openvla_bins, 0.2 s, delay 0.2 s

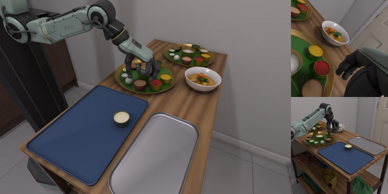R -19 -90 647, -3 75 66, 100 8 -4, 68, tips 19 12 149, 31 100 150, 8 99 150, -13 48 79. Base. Camera 456, 4 -76 -65

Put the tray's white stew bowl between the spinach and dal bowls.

116 148 104 128 107 109 150 128 128 128 128 128 128 128 128 128 128 128 128 128 128 128
